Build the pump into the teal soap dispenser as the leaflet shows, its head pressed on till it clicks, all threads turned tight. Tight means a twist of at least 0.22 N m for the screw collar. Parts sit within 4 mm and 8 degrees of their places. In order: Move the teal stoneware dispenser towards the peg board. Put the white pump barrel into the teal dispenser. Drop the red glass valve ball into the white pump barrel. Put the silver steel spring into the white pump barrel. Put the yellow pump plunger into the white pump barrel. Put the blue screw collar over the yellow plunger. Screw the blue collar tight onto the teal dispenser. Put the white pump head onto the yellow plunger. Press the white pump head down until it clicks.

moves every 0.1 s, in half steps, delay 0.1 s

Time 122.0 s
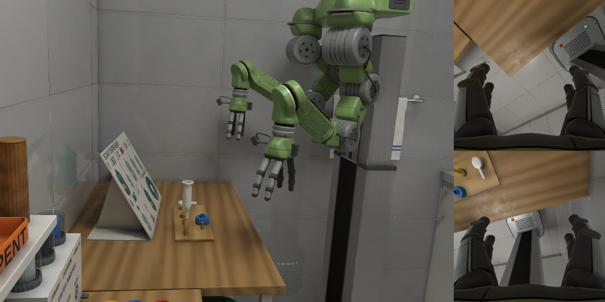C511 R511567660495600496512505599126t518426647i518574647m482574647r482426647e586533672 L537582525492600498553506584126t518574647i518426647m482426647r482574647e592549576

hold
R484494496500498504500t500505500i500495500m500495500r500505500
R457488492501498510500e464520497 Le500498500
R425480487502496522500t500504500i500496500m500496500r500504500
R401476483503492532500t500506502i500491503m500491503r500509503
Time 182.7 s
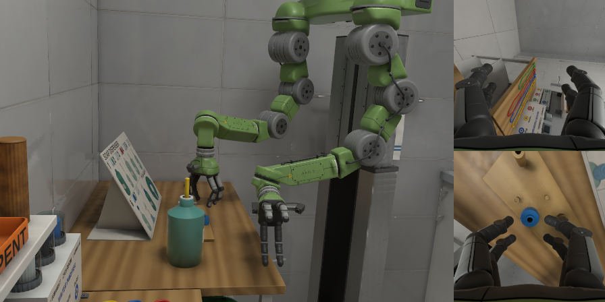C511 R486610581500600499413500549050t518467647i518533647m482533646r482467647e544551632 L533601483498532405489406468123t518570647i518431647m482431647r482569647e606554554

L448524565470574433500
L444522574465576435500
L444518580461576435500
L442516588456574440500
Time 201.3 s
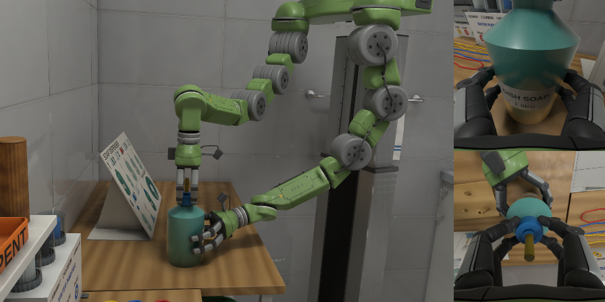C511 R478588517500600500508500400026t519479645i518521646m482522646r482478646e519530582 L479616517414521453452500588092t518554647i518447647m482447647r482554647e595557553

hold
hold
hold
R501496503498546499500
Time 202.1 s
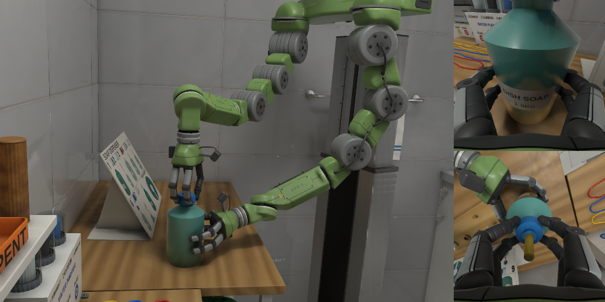C511 R478588517500600500468500405027t519478646i518521646m482523646r482477646e519530583 L479616517414521453452500588092t518554647i518447647m482447647r482554647e595557553

R501498503t500498500i500501500m500501500r500498500
Rt500498500i500502500m500502500r500498500
Rt500495500i500506500m500505500r500495500
Rt500494500i500508500m500505500r500495500
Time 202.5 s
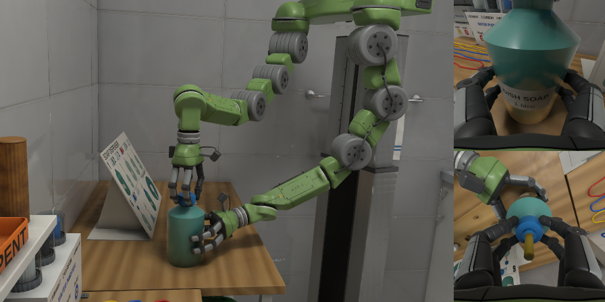C511 R478588517500600500468500405032t519476646i518524646m482525646r482475646e519530583 L479616517414521453452500588092t518554647i518447647m482447647r482554647e595557553

Ri500506500
Ri500503500
R501498503499494502500t500500501
R501498503499456502500r500500501
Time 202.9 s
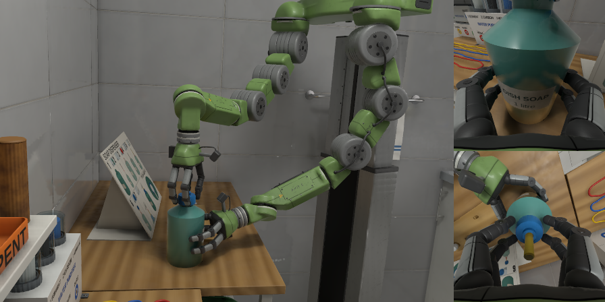C511 R478588517500600500468500405044t519470646i518530646m482529646r482470646e519530583 L479616517414521453452500588092t518554647i518447647m482447647r482554647e595557553

R503498503500414500500m500501500
R503498503500392500500
R500498504500386500500
R501498503500386500500
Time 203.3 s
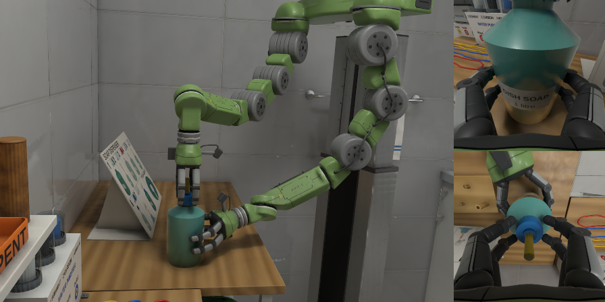C511 R478588517500600500527500404044t519471647i518530646m482530646r482470647e519530583 L479616517414521453452500588092t518554647i518447647m482447647r482554647e595557553

R501498503500386500500t499499500
R501498503500388500500
R501498503499386502500
R503498503499386502500
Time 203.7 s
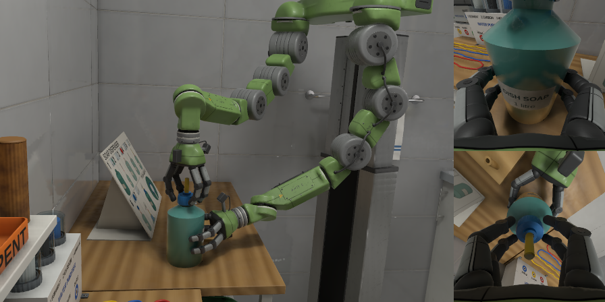C511 R478588517500600500589500454044t518470647i518530646m482530646r482470647e519529583 L479616517414521453452500588092t518554647i518447647m482447647r482554647e595557553

R503498503500388500500
R501498503500388500500
R501500503500388500500
R501498503499386502500e500500500
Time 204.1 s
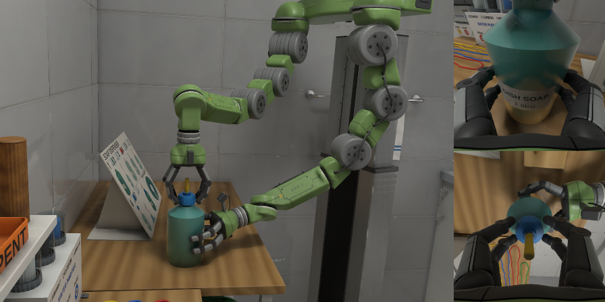C511 R478588517500600500594500533045t518470647i518530646m482530646r482470647e519528583 L479616517414521453452500588092t518554647i518447647m482447647r482554647e595557553

R501498503499386502500
R501498503499388502500
R501496503500388500500
R503498503500386500500
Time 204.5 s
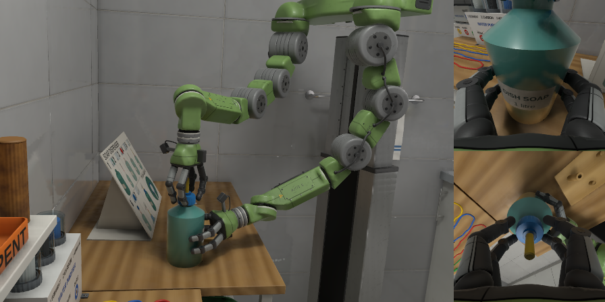C511 R478588517500600499541501591045t518470647i518530646m482530646r482470647e519528583 L479616517414521453452500588092t518554647i518447647m482447647r482554647e595558553

R501498503500386500500
R501500503499388502500
R501498503499388502500e500498500
R503498503500388500500
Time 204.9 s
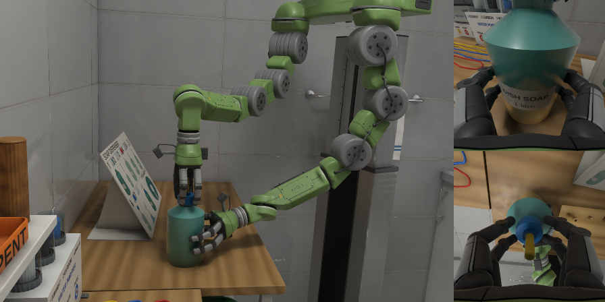C511 R478588517500600499462500592045t518470647i518530646m482530646r482470647e519526583 L479616517414521453452500588092t518554647i518447647m482447647r482554647e595558553

R501496503500394500500
R501498503500430500500
hold
hold
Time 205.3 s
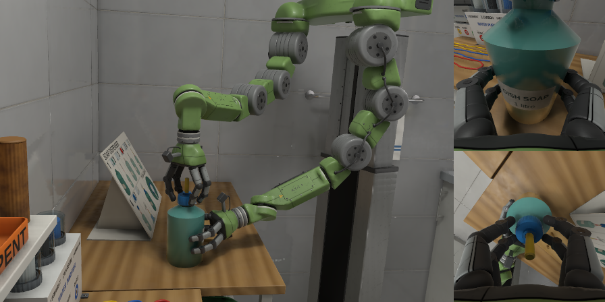C511 R478588517500600500416500553045t518470647i518530646m482530646r482470647e519525583 L479616517414521453452500588092t518554647i518447647m482447647r482554647e595558553

hold
Rt500505500i500495500m500496501r500506500
hold
Rt500505500m500496500r500506500
Rt500505500i500495500m500494500r500505500
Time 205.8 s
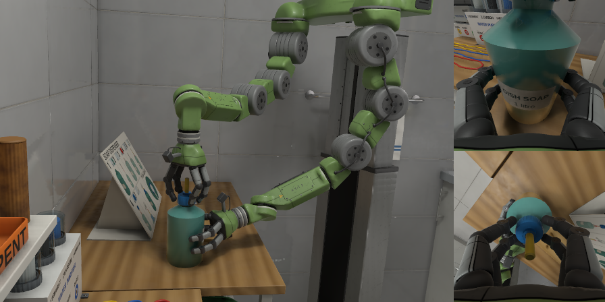C511 R478588517500600500416500554038t518473647i518527646m482528647r482474647e519525583 L479616517414521453452500588092t518554647i518447647m482447647r482554647e595558553

Ri500495500m500494500
Rt500501500i500499500m500499500r500503499
Rt500506497i500492497m500492497r500511496
Rt500512496i500484495m500484494r500519493
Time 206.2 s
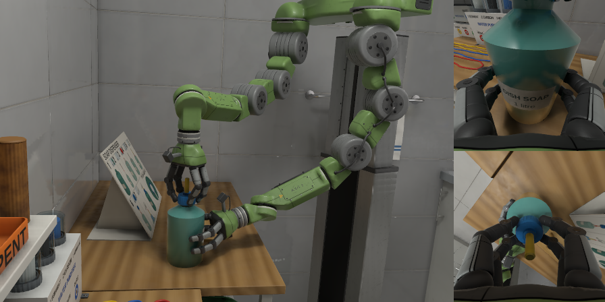C511 R478588517500600500416500554031t518476647i518524647m482524647r482477647e519525583 L479616517414521453452500588092t518554647i518447647m482447647r482554647e595558553

Rt500515494i500480492m500479492r500523491
Rt500514495i500481493r500521492
R500496504500524500500
R500496504500566500500
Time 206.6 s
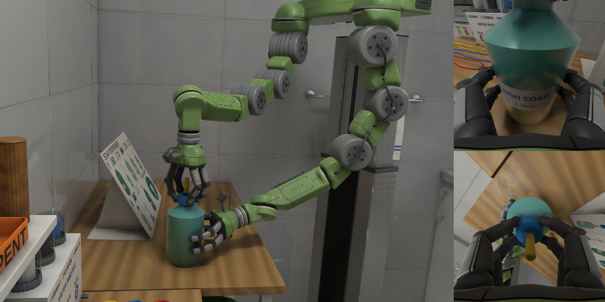C511 R478588517500600500416500554027t518479646i518522646m482522646r482479646e519525583 L479616517414521453452500588092t518554647i518447647m482447647r482554647e595558553

R501496503500600500500
R501496503500612500500m500481493
R501496503500614500500
R501496503499614502500
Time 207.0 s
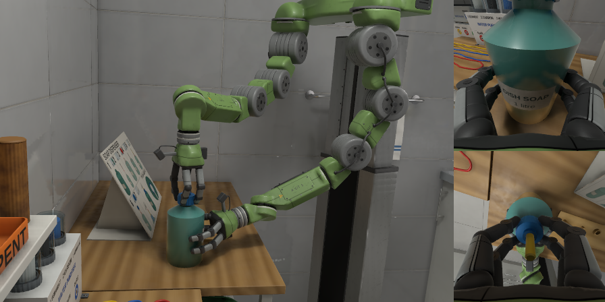C511 R478588517500600500461500592027t518479646i518522646m482522646r482479646e519527583 L479616517414521453452500588092t518554647i518447647m482447647r482554647e595558553

R501498503499612502500
R502498505500614500500
R500496504500614500500
R501498503500614500500
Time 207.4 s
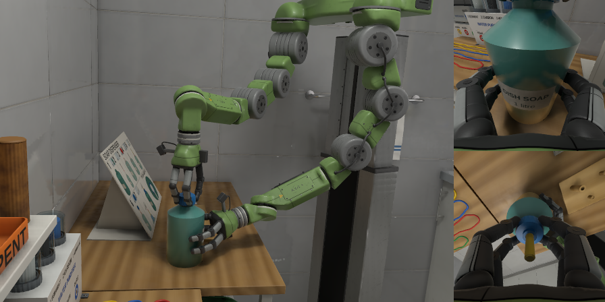C511 R478588517500600500541500591027t518479646i518522646m482522646r482479646e519528583 L479616517414521453452500588092t518554647i518447647m482447647r482554647e595558553

R501498503498614499500
R503498503498612499500
R502496505500612500500
R503496503500614500500
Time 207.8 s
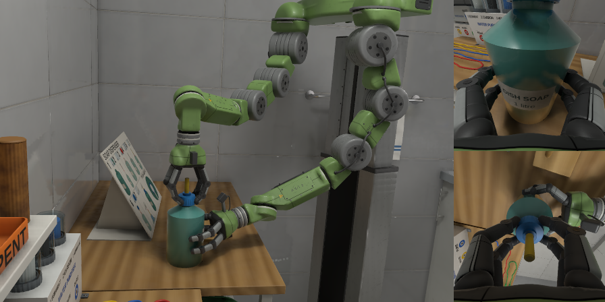C511 R478588517500600499594500533027t518479646i518522646m482522646r482479646e519530583 L479616517414521453452500588092t518554647i518447647m482447647r482554647e595558553

R501498503500614500500 Lt500473499i500543493m500543493
R501498503500612500500
R503498503498614499500
R503498503498614499500
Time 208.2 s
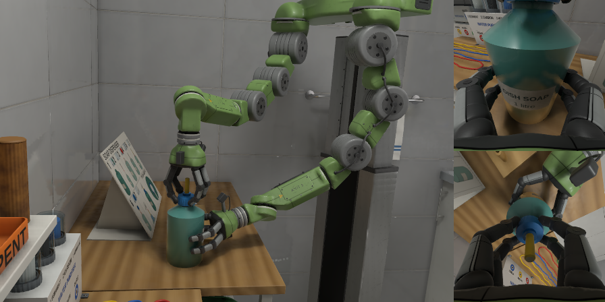C511 R478588517500600500589500454027t518479646i518522646m482522646r482479646e519530583 L479616517414521453452500588092t518554647i518447647m482447647r482554647e595558553

R501498503498614499500
R501498503501614498500
R501496503500614500500
R501498503500612500500
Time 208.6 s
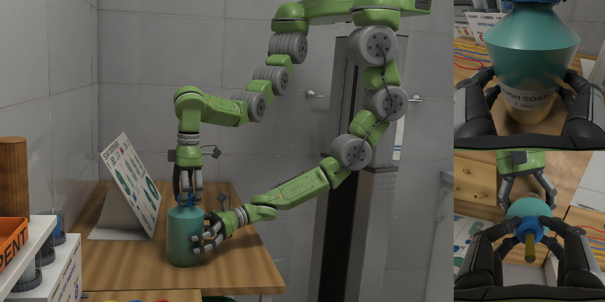C511 R478589517500600500527500404027t518479646i518522646m482522646r482479646e519531583 L479616517414521453452500588092t518554647i518447647m482447647r482554647e595558553

R501498503498588499500
R501498503498548499500
hold
Rm500485494r500517493
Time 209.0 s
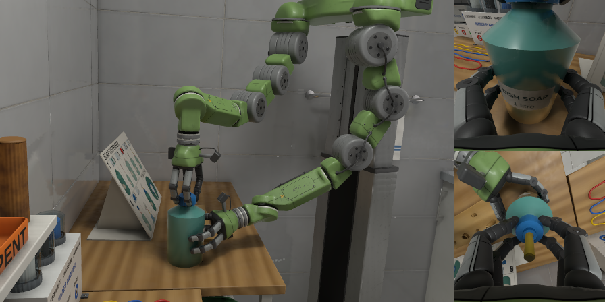C511 R478589517500600500470500404029t518477646i518522646m482520645r482481646e519531583 L479616517413521455454500589091t518554647i518446647m482447647r482554646e596558553

Lt500474499i500543494m500542493r500455494
hold
hold
Rt500508498i500490497m500492498r500509497
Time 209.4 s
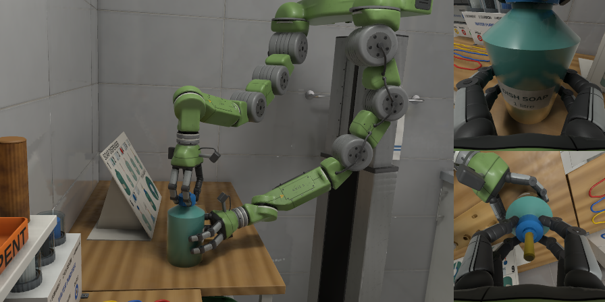C511 R478589517500600500470500405030t519477646i518522646m482520645r482481646e519531583 L479616518413521455454500589092t518554647i518446647m482447647r482554646e596558553

Rt500499500i500499500m500499500r500500501
Ri500501500m500501500r500499500
R504498502500504500500t500499500i500501500m500502500r500498500
Rt500500499i500501500m500503500r500498500
